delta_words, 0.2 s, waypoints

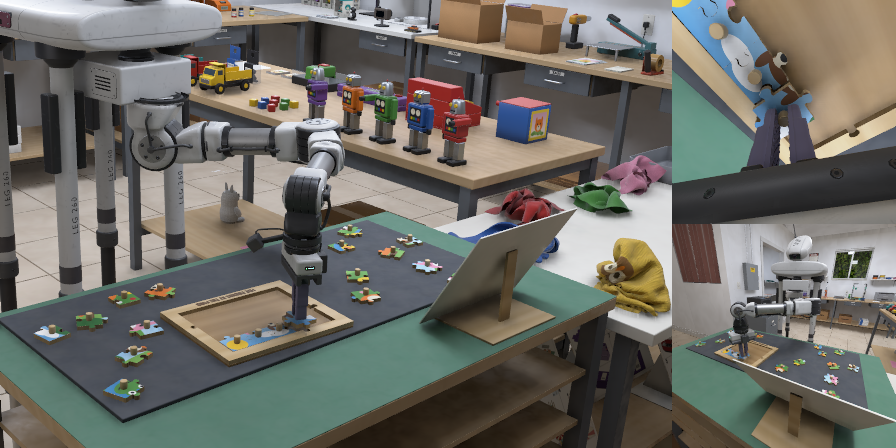R -31 702 1511, 0 100 0, -30 0 95, 10. Base. Camera 750, 2 33 94, 100 -5 0

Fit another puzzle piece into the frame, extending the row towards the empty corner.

R down 8 close 10 B499500500
